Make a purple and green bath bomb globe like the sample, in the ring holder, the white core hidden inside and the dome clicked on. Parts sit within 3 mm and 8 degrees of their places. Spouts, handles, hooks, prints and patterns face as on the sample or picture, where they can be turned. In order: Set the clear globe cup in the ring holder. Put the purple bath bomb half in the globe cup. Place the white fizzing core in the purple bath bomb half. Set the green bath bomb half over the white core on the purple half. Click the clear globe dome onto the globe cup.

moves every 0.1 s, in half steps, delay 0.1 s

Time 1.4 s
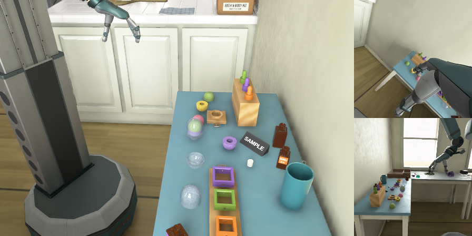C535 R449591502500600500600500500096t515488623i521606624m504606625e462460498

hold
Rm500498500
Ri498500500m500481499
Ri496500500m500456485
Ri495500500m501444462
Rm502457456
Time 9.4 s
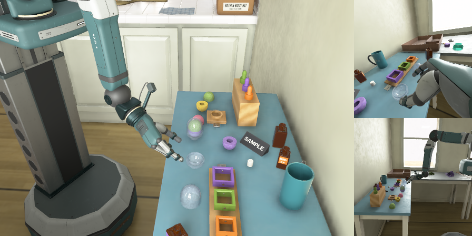C535 R499638406578563504505500400045t515506624i515588626m506544574e442521444

R518514499500498500500t500499500
R536528500500496500500
R548540501500494500500
R548544501500494500500
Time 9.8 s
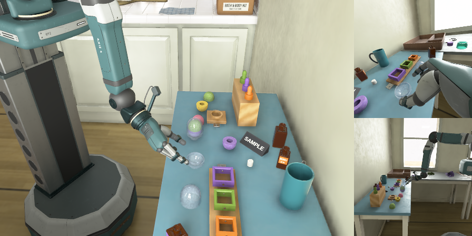C535 R504642406578563506507500400046t515505624i515588626m506544574e444524444

R532538500
R518528499500498500500
R506516500
R502506500
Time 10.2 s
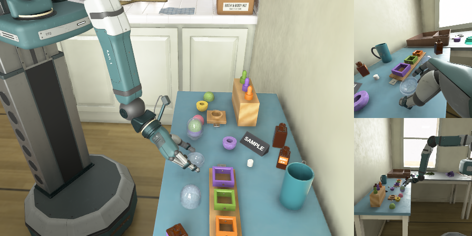C535 R510649407577563508510500400046t515505624i515588626m506544574e446533445

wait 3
Rt500505500i500497499
hold
Rt500505500i499496500
Rt500504500i499494500
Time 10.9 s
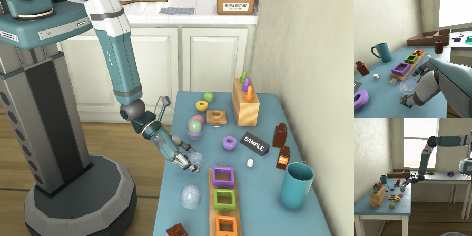C535 R510649407577563508510500400041t515509624i515585625m506544574e447534445

Rt500504500i500494500
Rt500504500i500495500
Rt500503500i500495500
Rt500501500i500498500
Rt501505500i501494500m500500498
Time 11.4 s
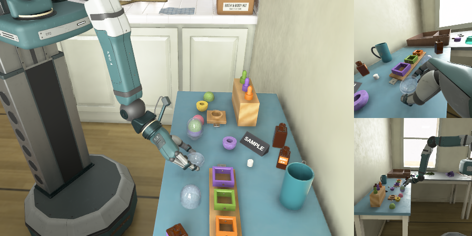C535 R510649407577563508510500400034t515512624i515579625m506544574e447534445

Rt500509499i501491499m500500497
Rt500510499i501490499m500500497
Rt501512499i501489499m500500497
Rm500500497
Rm500500497
Rm500500497
R500490502
R502472504500498500500m500500497
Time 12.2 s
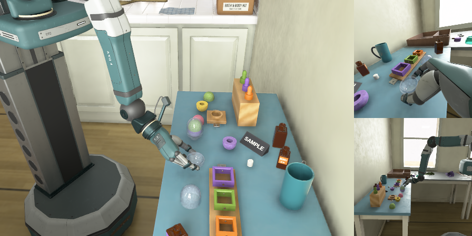C535 R510649407577563508510500400033t515513624i515578626m506544568e447534445

R509450513500496500500
R516430527500494500500m500500497
R525422542500490500500
R532424556500488500500
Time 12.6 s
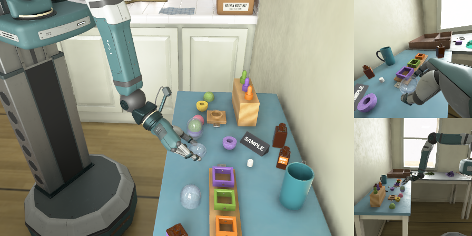C535 R512640409577563510512500401033t515513624i515578626m506544565e447525447

R542438569500486500500m500501498
R547456581500484500500
R551478587500482500500
R554498592500480500500
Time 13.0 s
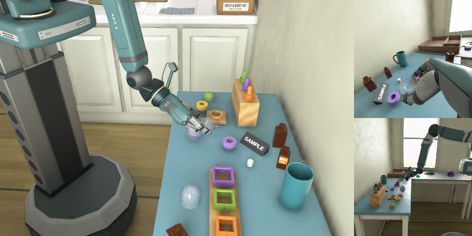C535 R520627423576563517522500402033t515513624i515578626m506545563e448513456

R554516590500482500500
R551530587502482500500
R543538579502484500500
R536540564500486500500
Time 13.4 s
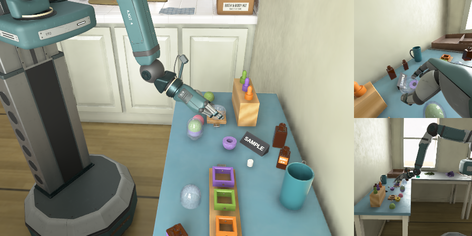C535 R530629441573563527535500406033t515513624i515578626m506545562e454515465

R527536546500490500500
R518526531500494500500
R509516519
R503506508
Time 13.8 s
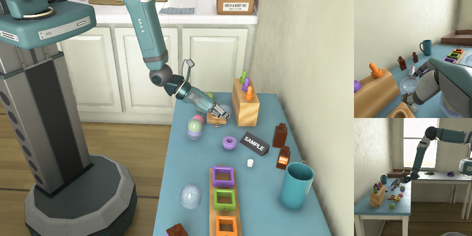C535 R536637452570563532542501409033t515513624i515578626m506545562e458523470

R502502502500500500500
hold
hold
hold
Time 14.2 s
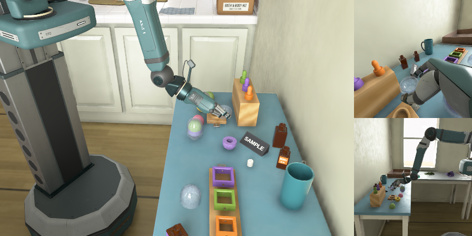C535 R537638453570563533542501409033t515513624i515578626m506545562e459524471

R495500516500498500500
R490500533500494500500
R487504553500492500500
R484508561500490500500
